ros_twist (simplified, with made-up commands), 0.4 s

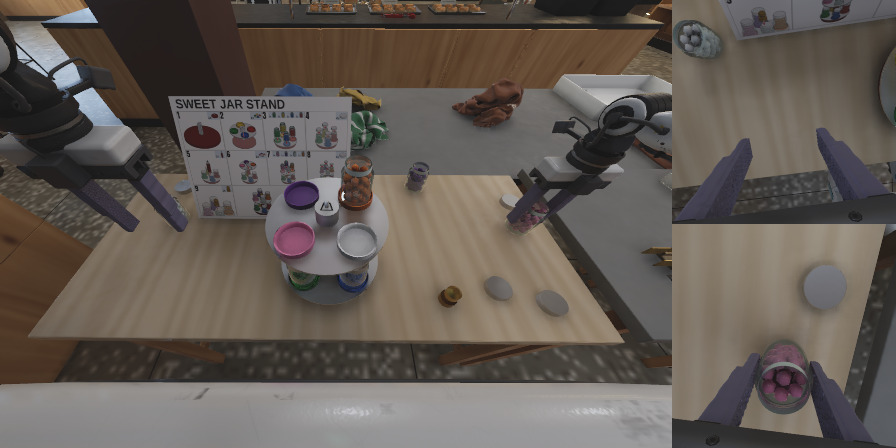R 500 -480 57, 0 0 -100, 0 -100 0, 56. L 381 315 189, 0 0 -100, 0 -100 0, 76. Base. Head 0 53. Camera 145 0 497, 60 0 -80, 0 -100 0

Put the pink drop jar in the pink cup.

right_twist: {linear: {x: -0.049, y: 0.183, z: 0.140}, angular: {x: 0.00, y: 0.00, z: 0.00}}
right_gripper: {position: 0.046}
left_twist: {linear: {x: 0.000, y: 0.000, z: 0.000}, angular: {x: 0.00, y: 0.00, z: 0.00}}
left_gripper: {position: 0.076}
cmd_vel: {linear: {x: 0.000, y: 0.000}, angular: {z: 0.000}}
head: {pan: 0.00, tilt: 0.00}
